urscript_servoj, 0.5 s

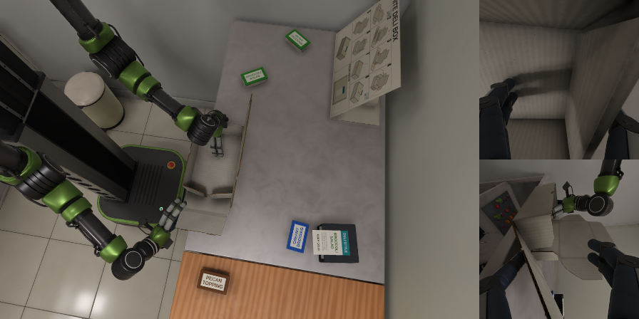R joints 37 -4 77 48 -85 -109, 445 -225 94, 47 88 -3, 0 4 100, 93, tips 0 -59 145, 12 52 147, -12 52 147. L joints -29 16 65 -41 -95 -59, 522 77 22, 14 5 -99, 4 100 6, 126, tips 0 73 145, 12 -74 146, -12 -72 147. Torso joints 844. Base. Camera 675 -381 1084, -6 33 -94, 99 14 -2
servoj([0.6532, -0.0692, 1.3381, 0.8321, -1.4778, -1.9108]) # right
rq_move(67) # right
set_thumb([0.000, -0.059, 0.145]) # right
set_index([0.012, 0.052, 0.147]) # right
set_middle([-0.012, 0.052, 0.147]) # right
servoj([-0.5054, 0.2705, 1.1280, -0.7241, -1.6580, -1.0324]) # left
rq_move(0) # left
set_thumb([0.000, 0.073, 0.145]) # left
set_index([0.012, -0.074, 0.146]) # left
set_middle([-0.012, -0.072, 0.147]) # left
set_torso([0.844])
set_base([0.000, 0.000, 0.0000])

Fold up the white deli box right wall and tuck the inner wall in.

servoj([0.6506, -0.0474, 1.3700, 0.9940, -1.6105, -1.8049]) # right
rq_move(83) # right
set_thumb([0.000, -0.050, 0.146]) # right
servoj([-0.5269, 0.2922, 1.0592, -0.7587, -1.6638, -0.9865]) # left
set_index([0.012, -0.071, 0.147]) # left
